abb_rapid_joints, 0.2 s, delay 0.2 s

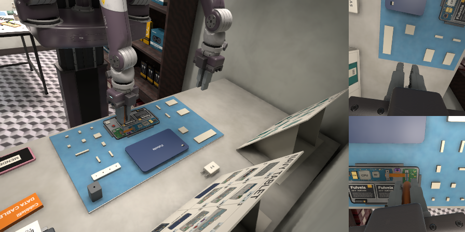R joints -19 40 33 94 0 13 8, 410 -65 98, 0 0 -100, 18 -98 0, 16. L joints 0 29 34 74 -1 42 -90, 514 201 217, 0 0 -100, -100 1 0, 14. Torso joints 868. Base. Camera 932 -361 578, -55 58 -60, 64 75 14
T_ROB_R: MoveAbsJ [-18.8,39.5,32.9,94.3,0.1,12.6,8.2], vmax, fine, tool0;
T_ROB_R: g_MoveTo 16.1;
T_ROB_L: MoveAbsJ [0.3,29.0,34.2,74.2,-0.8,42.1,-90.3], vmax, fine, tool0;
T_ROB_L: g_MoveTo 14.2;
Set_torso [867.9];
Set_base [0.0,0.0,0.0];

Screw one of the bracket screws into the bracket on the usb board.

T_ROB_R: MoveAbsJ [-19.0,39.4,33.0,94.4,0.3,12.6,-47.2], vmax, fine, tool0;
T_ROB_R: g_MoveTo 9.0;
Set_base [0.0,-0.1,0.0];
